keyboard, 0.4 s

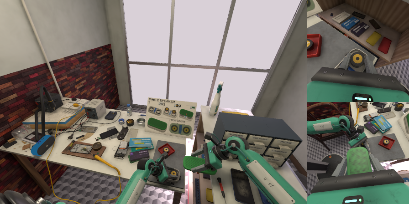R 191 575 397, -67 73 15, 22 0 98, 71. L 115 759 455, 73 65 22, 29 1 -96, 43. Base. Camera 813, 0 52 85, 100 0 0

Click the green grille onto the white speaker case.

R> x10 L> r3 z13
